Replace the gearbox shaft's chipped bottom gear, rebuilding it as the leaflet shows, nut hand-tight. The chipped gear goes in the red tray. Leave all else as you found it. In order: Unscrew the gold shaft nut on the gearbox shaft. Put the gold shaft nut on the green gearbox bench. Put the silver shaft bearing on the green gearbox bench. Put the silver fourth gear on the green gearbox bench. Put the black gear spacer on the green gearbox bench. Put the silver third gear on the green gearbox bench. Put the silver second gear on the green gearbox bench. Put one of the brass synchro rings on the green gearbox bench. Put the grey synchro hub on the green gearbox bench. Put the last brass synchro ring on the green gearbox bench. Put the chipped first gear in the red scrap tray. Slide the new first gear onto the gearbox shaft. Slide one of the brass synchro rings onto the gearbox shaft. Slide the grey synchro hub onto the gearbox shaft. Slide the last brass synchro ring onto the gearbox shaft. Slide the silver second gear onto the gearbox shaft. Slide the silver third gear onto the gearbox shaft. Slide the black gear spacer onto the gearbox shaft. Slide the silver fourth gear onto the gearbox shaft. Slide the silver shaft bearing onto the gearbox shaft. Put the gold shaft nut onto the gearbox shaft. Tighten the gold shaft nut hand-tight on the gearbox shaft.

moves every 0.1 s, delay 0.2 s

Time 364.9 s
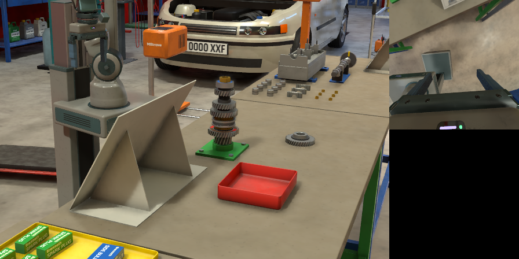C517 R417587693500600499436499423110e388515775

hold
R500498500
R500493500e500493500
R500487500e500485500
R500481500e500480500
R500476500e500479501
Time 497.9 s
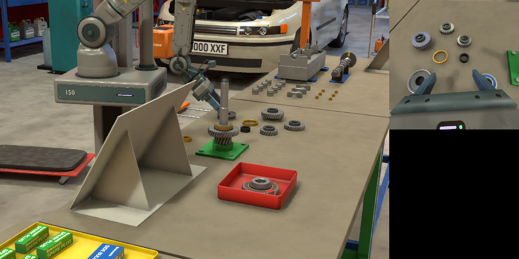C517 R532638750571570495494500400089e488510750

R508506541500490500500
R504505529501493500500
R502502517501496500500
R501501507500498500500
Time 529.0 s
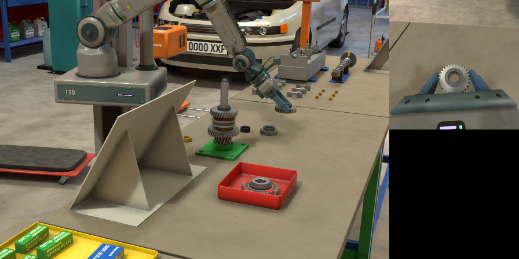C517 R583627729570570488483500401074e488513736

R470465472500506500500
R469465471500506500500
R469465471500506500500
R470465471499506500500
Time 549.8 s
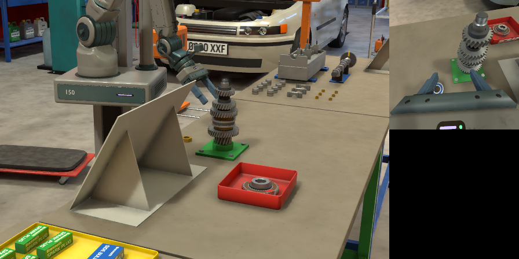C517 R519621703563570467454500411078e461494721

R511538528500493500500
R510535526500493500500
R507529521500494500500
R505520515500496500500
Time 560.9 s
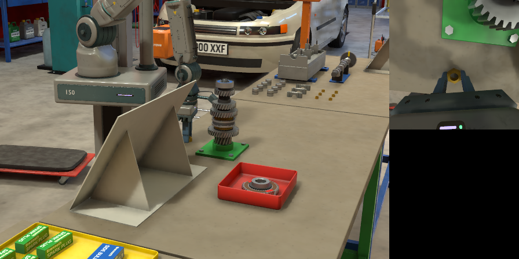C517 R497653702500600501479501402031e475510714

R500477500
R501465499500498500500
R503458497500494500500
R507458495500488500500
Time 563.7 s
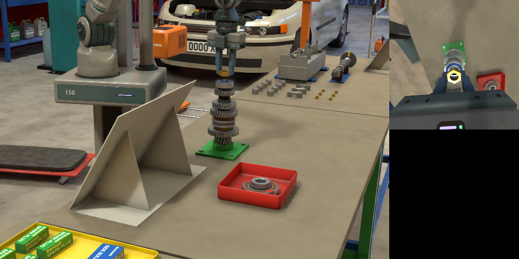C517 R525590678500600500586500449031e453495711

R500504500
R500507500500499500500
R500509500
R500508500
R499505500
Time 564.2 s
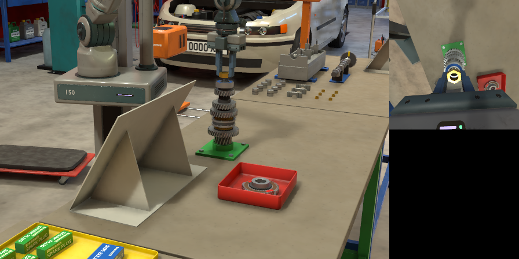C517 R525592678500600500587500450031e453496711

hold
hold
R500502500500511500500
R500502500500524500500
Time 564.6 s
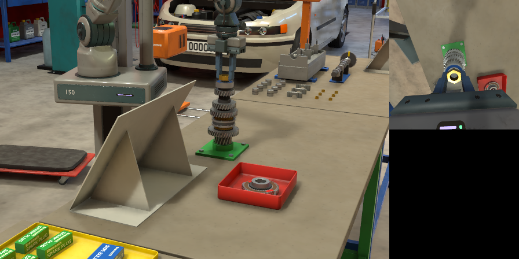C517 R525593679499600500587500450031e454496710

R500502500500537500500
R500502500500547500500
R499502500500551501500
R499502500500552501500
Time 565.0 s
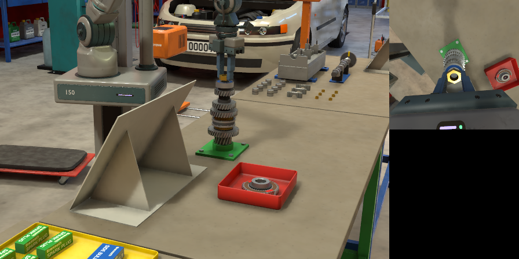C517 R525593678500600500559500419031e455495712

R499502500500552501500
R499502500500553501500
R499502500500553502500
R499502501501552502500
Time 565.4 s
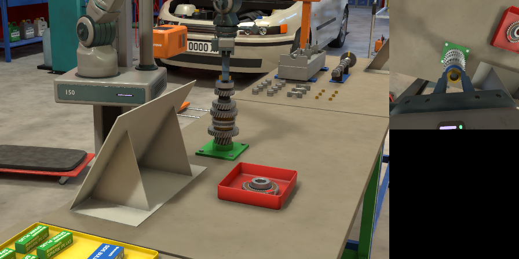C517 R525593678501600500477500403031e458494718

R499502501501552502500e511501513
R499502501501553501500
R499501501501553501500
R500501501501552501500
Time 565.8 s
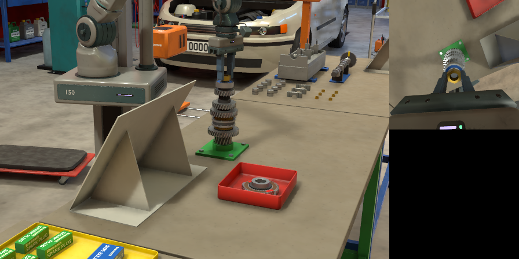C517 R525593678501600499415500447031e462494724

R500501501501552501500
R500501501501552501500
R500501501501552501500
R500501501502552501500
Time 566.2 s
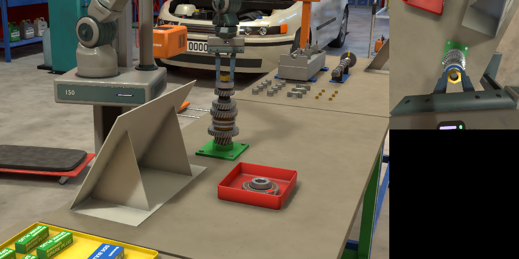C517 R525593678501600499401501513031e465494727

R501501501502552501500
R501501501501552501500
R501501500501552501500
R501500500501550501500
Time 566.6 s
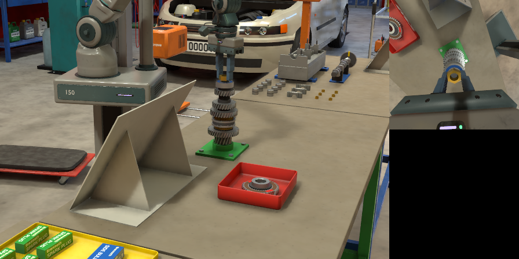C517 R525593678501600499446501584031e469495733

R501500500501541501500e511505511
R502500500501529501500
R502500500501515500500
R502500499501505500500
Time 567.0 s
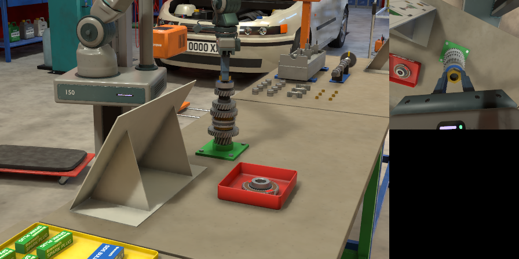C517 R525593679501600499500501600031e472496737

hold
hold
R502500499501500500518
hold
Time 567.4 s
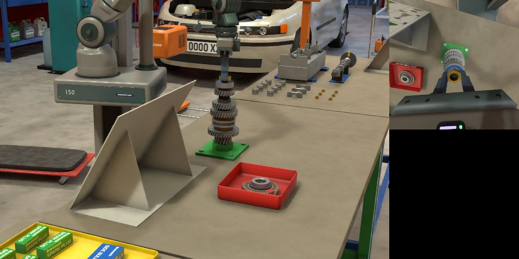C517 R525593679500600499509501600031e473496738

hold
hold
R499500500500493500500
R500500500500483500500
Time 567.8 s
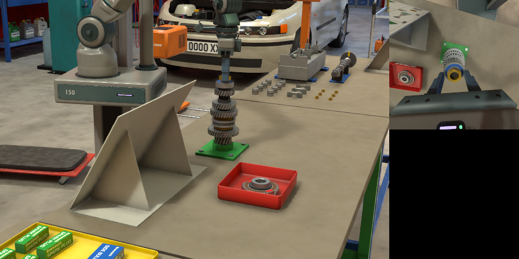C517 R525593678500600500510500600049e473497738

R500500501500470500500
R499500501500457499500
R499500500500449499500
R499500500500446499500
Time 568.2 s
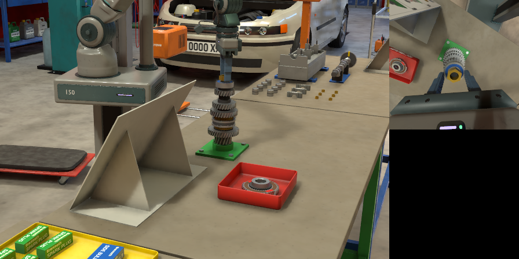C517 R525594679500600500467500594049e471496735

R500499500500446500500
R500499500500447500500
R500500500500447499500
R499500500500446499500
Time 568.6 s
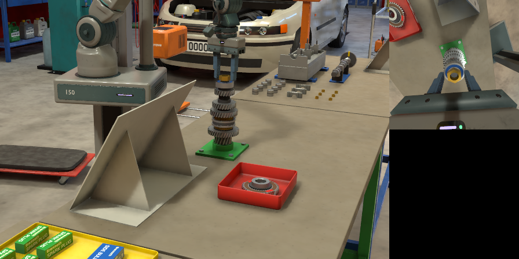C517 R525593679500600500409500542049e467494729

R499500500500446500500
R500500501500447500500
R500500500501447499500e494501491
R500500500501447499500
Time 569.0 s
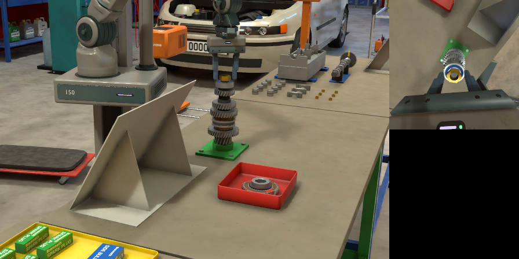C517 R525594678500600500407500463049e463494724

R500500501500446500500
R500500500500446499500
R499500500500447499500
R499500500500447499500
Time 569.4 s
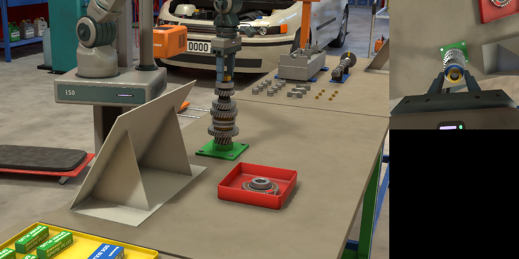C517 R525594679500600500462500407049e460494720

R500500500500446499500
R500500500500446499500
R500500500500447499500
R500500501500447499500
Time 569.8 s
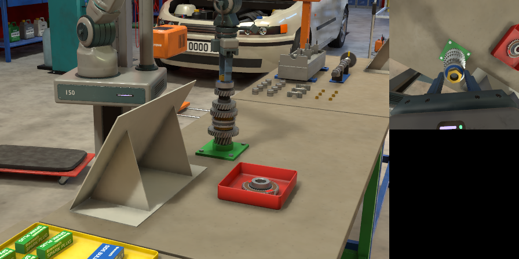C517 R525594678500600500541500409049e456495714

R500499500500447499500
R499500500500447499500
R499500500500446499500e494503489
R500500500500446499500
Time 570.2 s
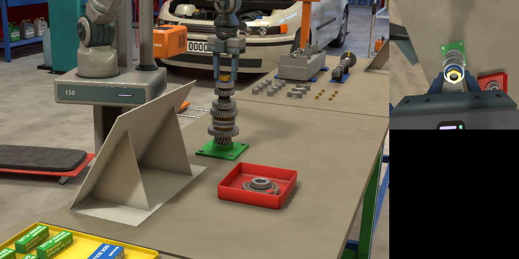C517 R525594678500600500594500466049e452496709

R501499501500453499500
R500500500500464499500
R499500500500477500500
R499500500500490500500
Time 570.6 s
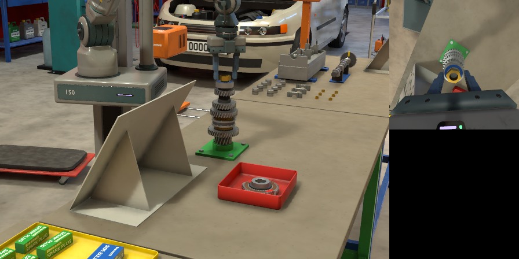C517 R525594678500600500596500528049e450498705

hold
R500500501500500500500
R500500501500500500460
R500500500500500500460
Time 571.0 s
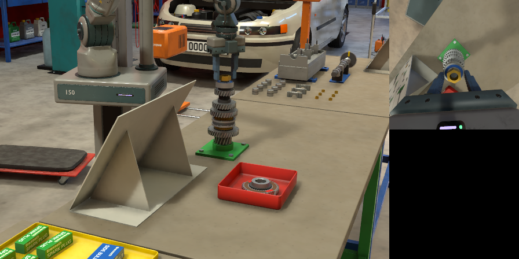C517 R525594678500600500591500542049e449498704

R500500500500500500460
hold
R501499500500506500500
R501500500500517500500
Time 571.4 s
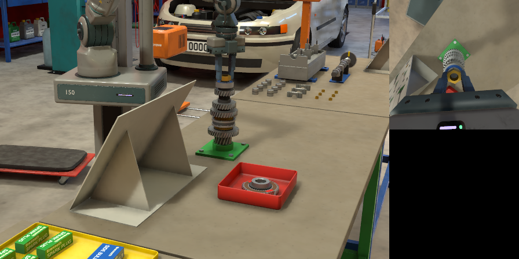C517 R525594678500600500591500542031e449499704

R501500500500530500500
R500500500500544501500
R500500500500552501500
R500500500500554501500
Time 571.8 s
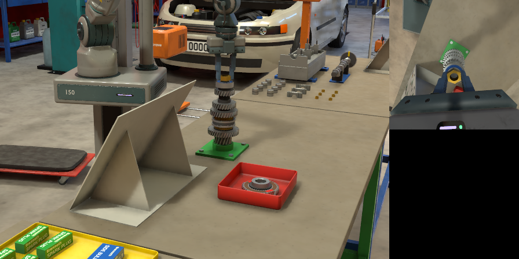C517 R525594678500600500600500501031e451497707

R500500500500554502500
R500500500500553502500
R500500500501553502500
R500500500501554502500
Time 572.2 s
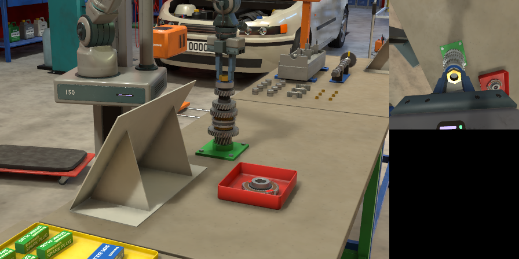C517 R525594678501600499570499429031e454495712

R499500500501554502500
R499500500501554502500
R499500500501553502500
R499500501502553502500
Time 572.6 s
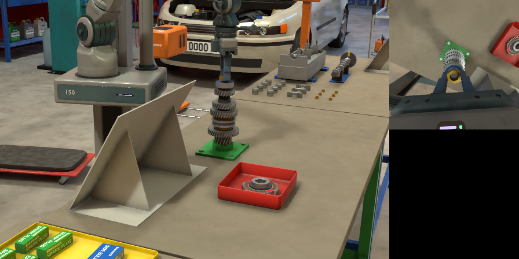C517 R525594678501600499497499400031e458494718

R499500501502554501500
R499500501501554501500
R500500501501554501500e511501513
R500500501501553501500
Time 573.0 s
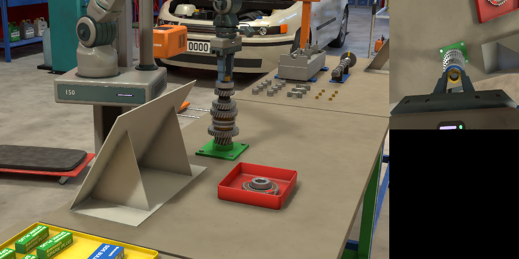C517 R525594678500600499426500433031e461494722

R500500501501553501500
R500500501501554501500
R500500501501554501500
R500500501501553501500
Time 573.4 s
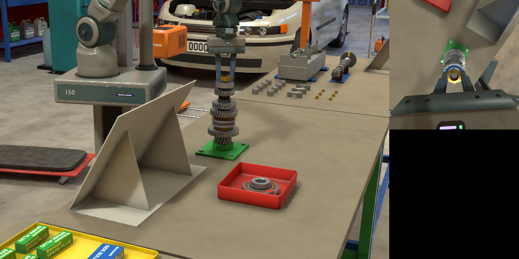C517 R525594678500600499400500497031e464494727

R500500501501553501500
R501500500501554501500
R501500500501554500500
R501500500501553500500
